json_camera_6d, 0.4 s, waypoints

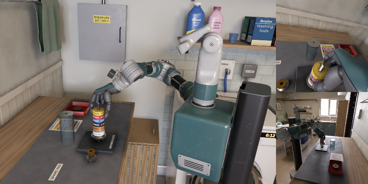R -162 85 983, -22 97 5, -84 -22 49, 41, tips 15 8 125, 15 83 126, 7 44 66, -10 42 58, -22 41 53. Base. Camera 580, 5 -94 -34
{"arm": {"position": [-0.162, 0.085, 0.983], "rotation": [-0.491, -0.063, -0.869, -0.843, -0.219, 0.492], "gripper": 0.041, "thumb": [0.015, 0.008, 0.125], "index": [0.015, 0.083, 0.126], "middle": [0.007, 0.044, 0.066], "ring": [-0.010, 0.042, 0.058], "little": [-0.022, 0.041, 0.053]}, "base": [0.000, 0.000, 0.000]}

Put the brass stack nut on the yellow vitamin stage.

{"arm": {"position": [-0.162, 0.074, 0.980], "rotation": [-0.490, -0.064, -0.869, -0.843, -0.220, 0.492], "gripper": 0.041, "thumb": [0.015, 0.008, 0.124], "index": [0.015, 0.085, 0.126], "middle": [0.006, 0.043, 0.073], "ring": [-0.010, 0.041, 0.063], "little": [-0.022, 0.039, 0.058]}, "base": [0.000, 0.000, 0.000]}
